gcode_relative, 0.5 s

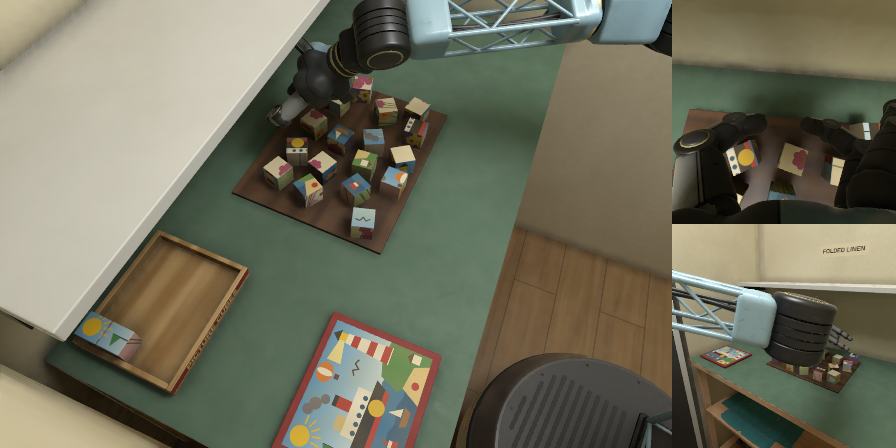R 952 -64 89, 65 11 -75, 19 -98 3, 40, tips 0 -33 158, 30 124 157, 0 30 160, -30 125 157. Camera 482 459 738, 29 -45 -84, -83 -56 1

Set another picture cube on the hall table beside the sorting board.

G91 G1 X17.4 Y-126.1 Z-3.5 A-0.4 B0.8 C0.7 S39.3
